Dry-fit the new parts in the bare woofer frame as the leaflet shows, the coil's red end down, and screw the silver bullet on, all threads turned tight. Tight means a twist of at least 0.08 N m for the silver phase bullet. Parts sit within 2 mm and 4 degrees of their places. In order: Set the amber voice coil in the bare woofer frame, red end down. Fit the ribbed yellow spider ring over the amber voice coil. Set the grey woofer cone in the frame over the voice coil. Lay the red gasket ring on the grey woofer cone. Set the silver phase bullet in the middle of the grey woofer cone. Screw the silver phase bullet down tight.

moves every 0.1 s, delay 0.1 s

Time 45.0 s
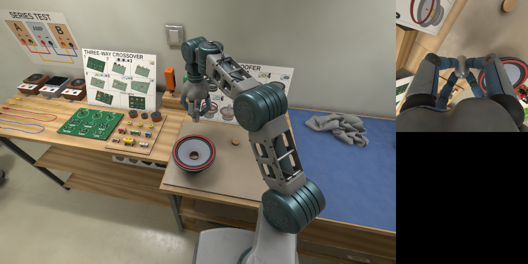C549 R499624389500600500485500401028t500476656i524500656m500523656r477500656e541569330

R499498450499459500500
R499501448499467500500
R498504449499480500500
R499506452499492500500
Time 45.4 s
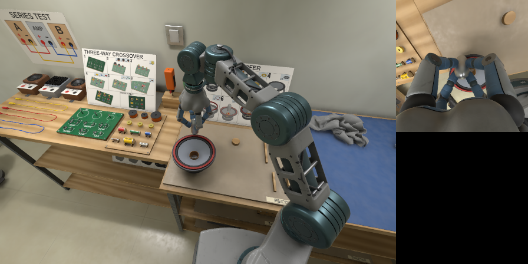C549 R499623367500600501533501406028t500476656i523500656m500523656r477500656e549569318

R499510460
R499515468
R499517478498500501500
R499516485
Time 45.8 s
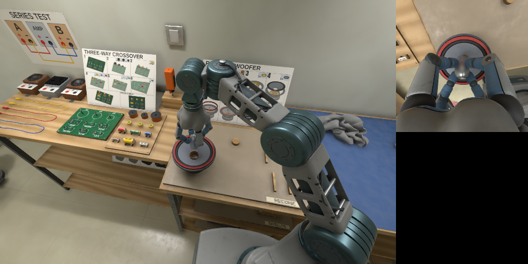C549 R498628353500600501535501406028t500476656i523500656m500523656r477500656e551573309

R499513492
R500508497
R500504500
R500502500
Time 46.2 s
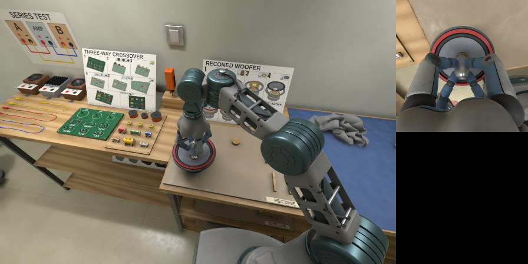C549 R498632351500600500535500406028t500476656i523500656m500523656r477500656e551576308

R500501500
hold
hold
hold
R500501499
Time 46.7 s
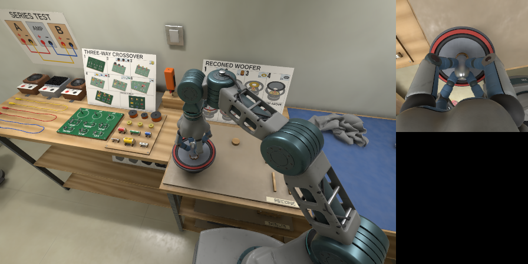C549 R498633351500600500535500406028t500476656i523500656m500523656r477500656e552576308

R501503499t500507497r516500492
R501504500
R501505500
R500506500
